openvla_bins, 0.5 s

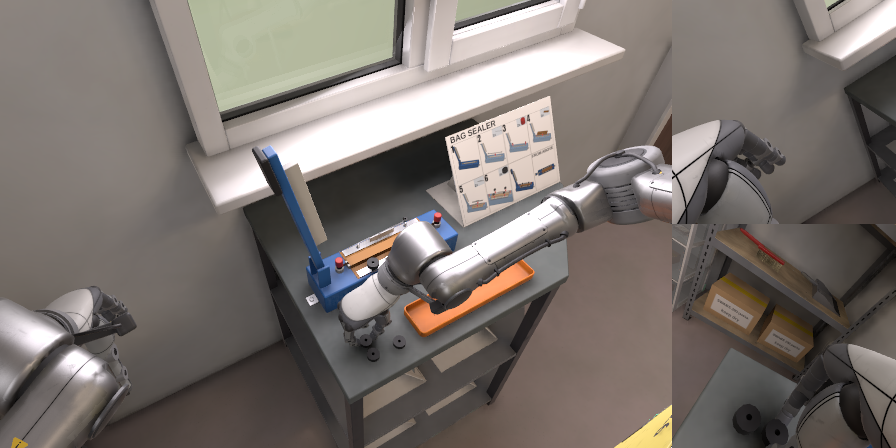R 54 220 842, 5 68 74, -95 27 -18, 9, tips 15 31 134, 17 65 135, 7 48 68, -12 46 60. L -294 166 598, 13 64 76, 47 63 -62, 104, tips 9 10 133, 25 -112 135, 6 -113 135, -11 -113 131. Base. Camera 1506, -5 -68 -73

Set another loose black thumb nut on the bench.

128 128 128 128 128 128 25 127 115 131 126 140 131 128 128 128 128 128 128 128 128 128 128 128 128 255 128 128 128 128 128 128 128 128 128 128 128 128 128 128 128
